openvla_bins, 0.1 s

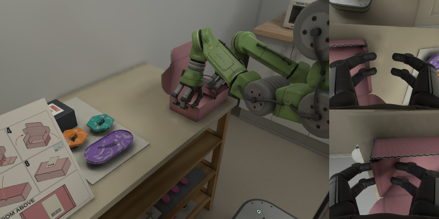R 225 -91 1137, -31 67 68, -66 37 -66, 40, tips 18 -28 131, 18 28 130, -18 21 131, -18 -24 131. L 76 -8 953, -23 91 35, -62 14 -77, 29, tips 18 23 130, 18 -23 131, -18 -23 131, -18 23 130. Base. Camera 603, 1 -82 -57

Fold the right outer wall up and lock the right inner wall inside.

129 131 130 135 129 128 84 128 128 128 128 128 128 128 127 128 128 128 128 128 128 128 128 128 128 81 128 128 128 128 128 128 128 128 128 128 128 128 128 128 128
